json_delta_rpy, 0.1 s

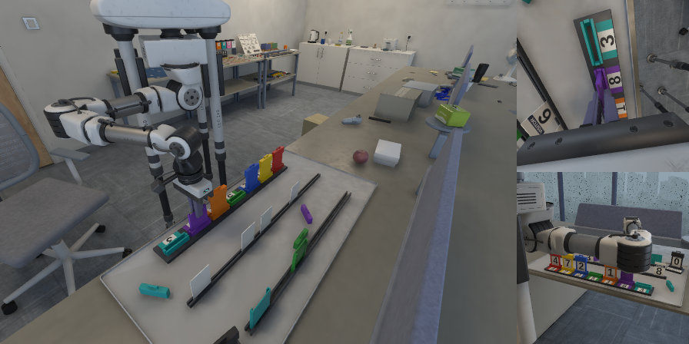R 628 -89 85, 0 1 -100, -91 -42 0, 7. Base. Camera 1147 -172 567, -73 39 -56, 46 89 2

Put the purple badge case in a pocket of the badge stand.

{"arm": {"grip": 0.23}}
